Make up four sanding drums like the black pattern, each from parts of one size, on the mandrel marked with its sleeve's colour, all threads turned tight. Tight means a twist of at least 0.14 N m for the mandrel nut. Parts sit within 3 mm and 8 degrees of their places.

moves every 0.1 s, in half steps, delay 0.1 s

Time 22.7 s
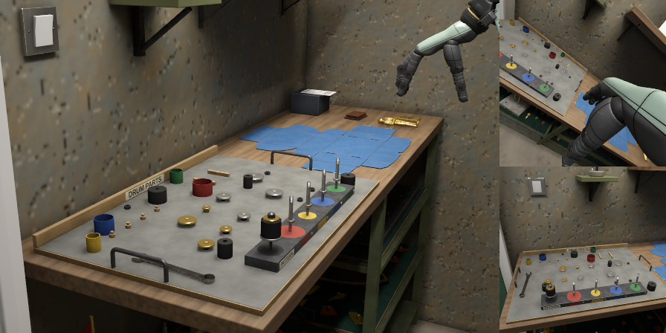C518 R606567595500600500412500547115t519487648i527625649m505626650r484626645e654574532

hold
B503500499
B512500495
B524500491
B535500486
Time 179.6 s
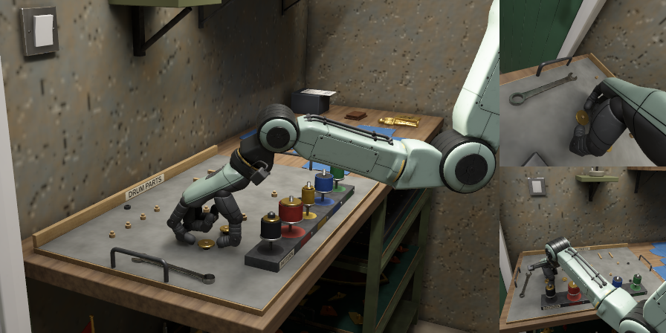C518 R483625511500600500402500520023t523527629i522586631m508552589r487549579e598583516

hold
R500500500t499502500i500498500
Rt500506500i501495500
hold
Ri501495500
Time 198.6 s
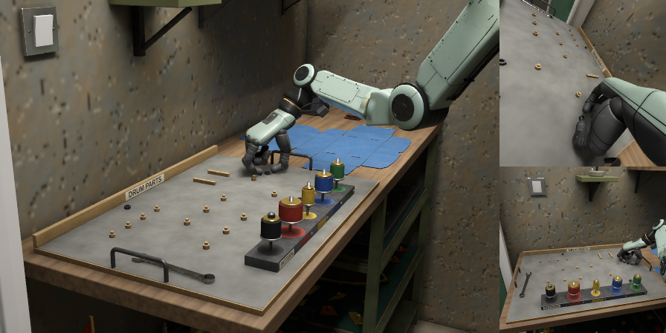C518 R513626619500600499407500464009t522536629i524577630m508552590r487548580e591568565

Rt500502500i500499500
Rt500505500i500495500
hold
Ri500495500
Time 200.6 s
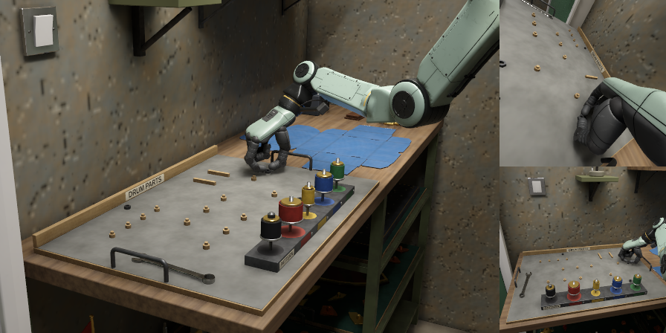C518 R513623619500600500407500464000t523542628i525568630m508552580r487550570e591566565

R500468500t500501500i500498500m500501501r500500501e498464501
R500484500m500500502r500500502e498480501
Rt500502500m500499503
Rr500500502
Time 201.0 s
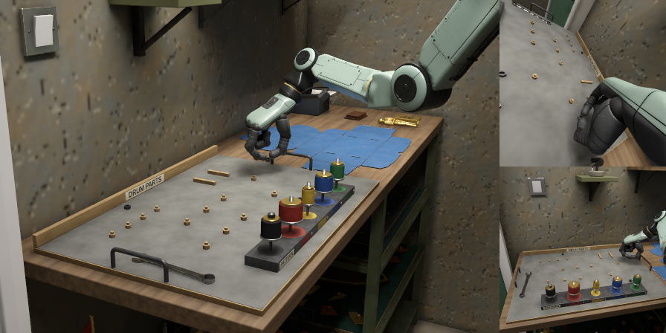C518 R513616619500600501407500464000t523541628i524568631m508553579r487550571e591558565

Ri500498499
Rm500500501
hold
R502496487500498500500t500503499
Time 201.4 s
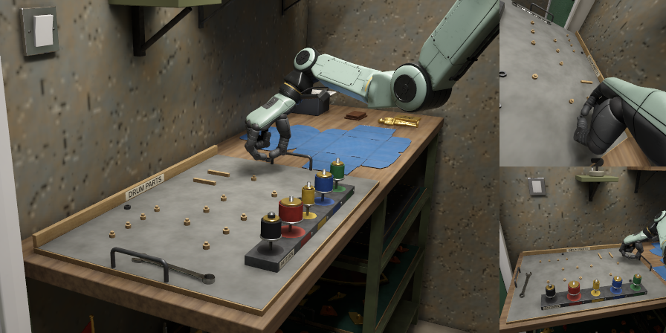C518 R513617619500600500407500464000t523542629i524568631m508552581r487550572e591559565

R507492471
R512488446500496500500
R516484423500494500500
R520482409499492498500
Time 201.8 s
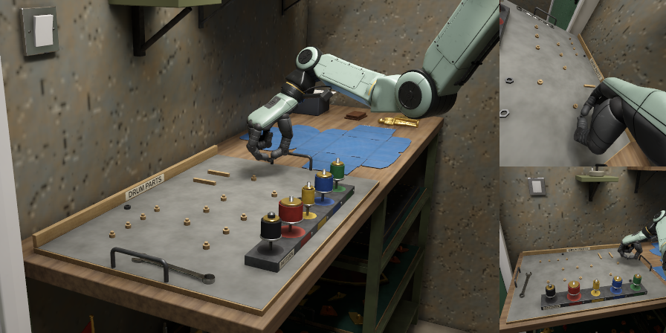C518 R515615612500600501408500462000t522542629i524568631m508552582r487550572e593562560

R522480405497492500500i500497498
R521478404497492500500i501496498
R522478403499492498500t500503499m500500499r500500499
R522480403499492498500t501504498m500501498r500500498
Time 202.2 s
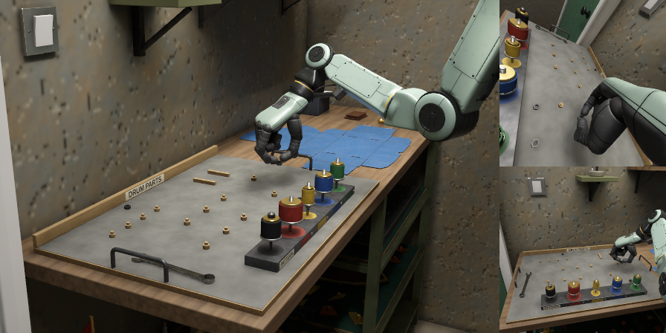C518 R520610591500600501410500457000t522542629i524568631m508552582r487550572e601570546

R522480403497492500500m500501497
R522480403497492500500r500501498
R522480403497492500500t500504498
R521480404497492500500m500500499
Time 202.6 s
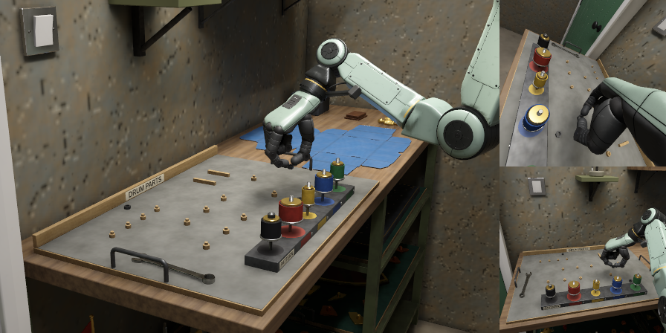C518 R525605570500600501413500452000t523542629i525568631m508553579r487550570e609574533

R522480405499492498500
R522482411499494498500
R518486422497494500500
R512496443
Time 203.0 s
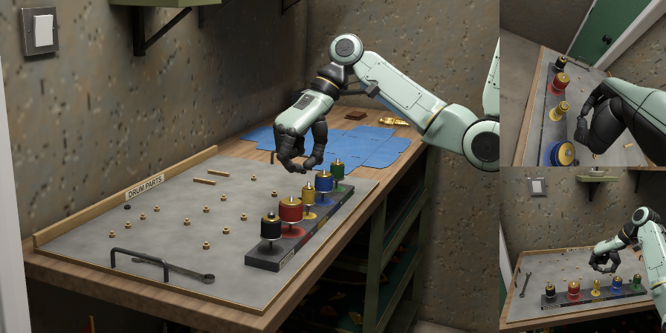C518 R530601549500600501415501447000t522542629i525568631m508553578r487551570e617576523

R507504468497496500500
R503506485t500503499
R500504494i500497499m500500502r500499501
R500502497r500499502
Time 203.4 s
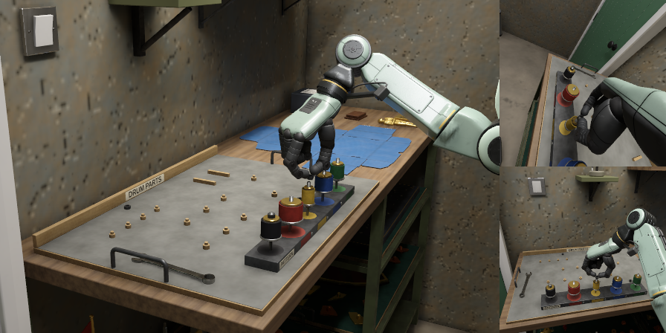C518 R531601540500600500417500445000t522542629i525568631m508553578r487551570e621577520

Rm500499503
Rt501503499r500499502
hold
hold
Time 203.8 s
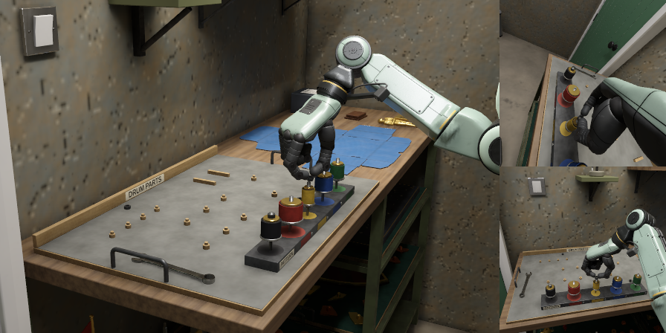C518 R532601539500600499417500445000t522542629i524568631m508553581r487550572e622577520

R498506501
R497510503
R500512503
R498512501
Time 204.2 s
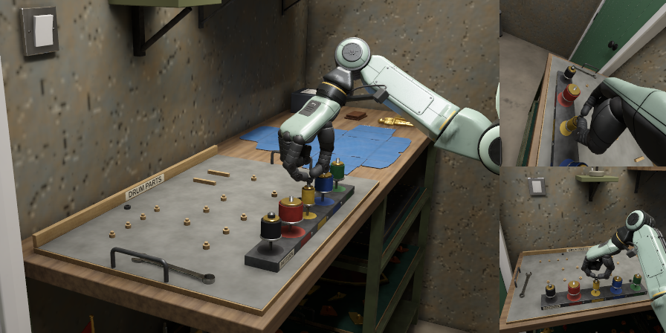C518 R531602540500600499417500445000t523542629i524568631m508552581r487549572e622577520

R500508500
hold
hold
Rt500501499i500499499
Rt501500500i500499500
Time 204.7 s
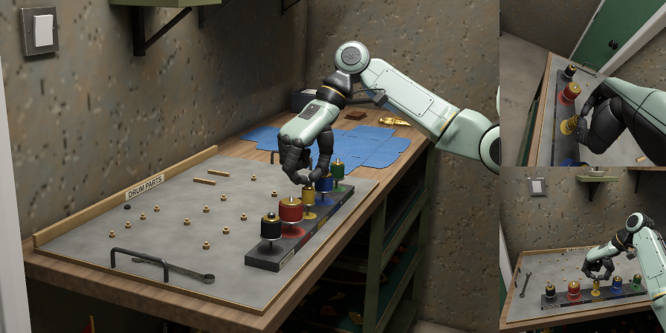C518 R531604540500600499417500445000t523542629i524568631m508552581r487549572e622577520

Rt500499500i500501500
hold
Rt500498500i500502500
Rt500498500i500504500m500500502r500500502
Rt500499500m500500505r500499504
Rt499501500m500500506r500499505
Rm499500505r500499504
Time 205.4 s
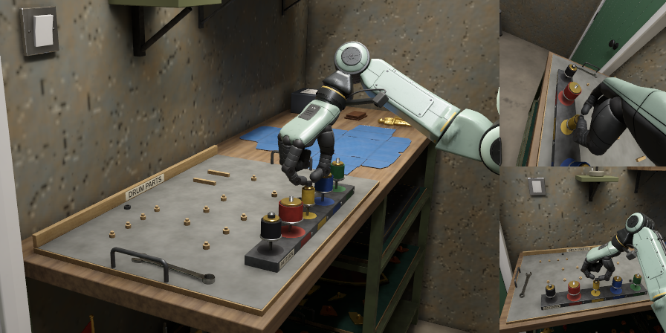C518 R531604540500600499417500445003t523539629i524572631m508552583r487549574e622577520

Rm499500503r500500503
R503502495
R511506485m500500501
R517508486t500500499r500500501
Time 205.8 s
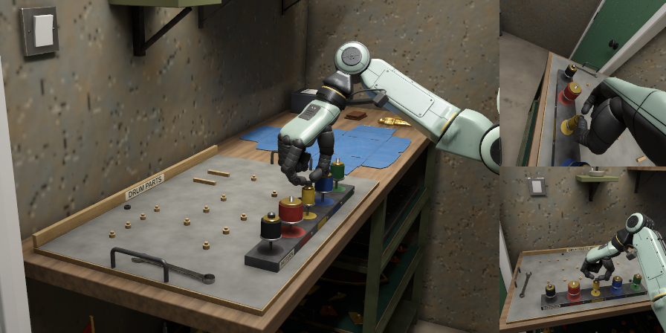C518 R531604540500600499417500445002t522541629i524572631m508552589r487548579e623577519

R515504496
R502500514
R483500533
R473500530
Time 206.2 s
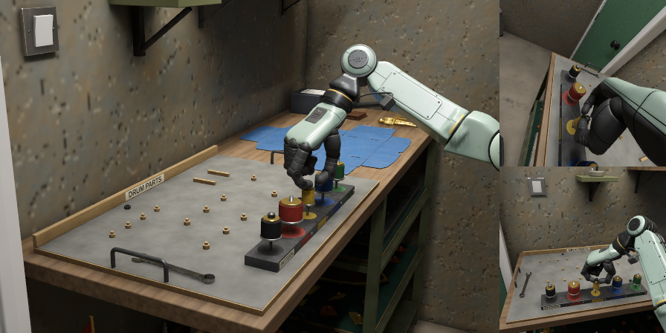C518 R534605539500600499417500445002t522541628i525573631m508552589r487548580e625577518

R473500512i499498499
R490500485
R512498464
R527500467
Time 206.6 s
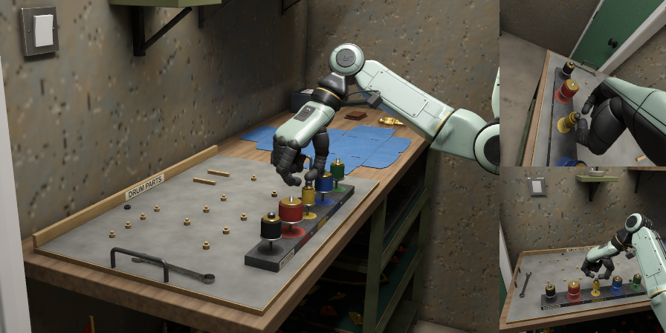C518 R529605541501600499417500444003t521540628i524572631m508552589r487548580e621577520

R528502487t504503500
R510502515t502503500
R487502537t501501500
R475500532500500500500
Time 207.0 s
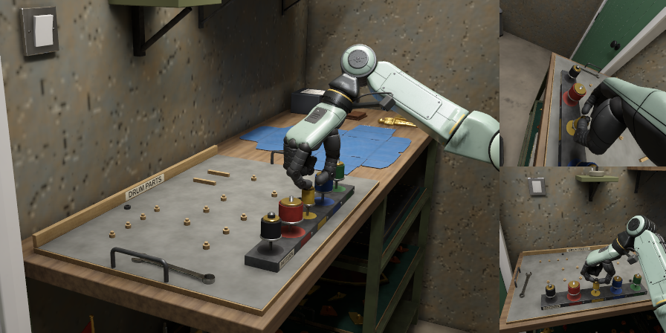C518 R534605539500600500417500445002t522541629i524573631m508552589r487548580e625577518

R473500512
R490500482
R513498463i500499500
R525498468t501500500
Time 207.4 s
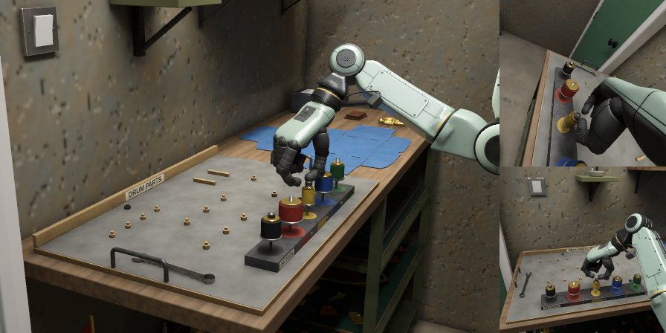C518 R529605541500600499417500445003t521540629i524573631m508552589r487548580e621577520

R527500488t503503499
R510502515
R488502536t500501500
R475500532
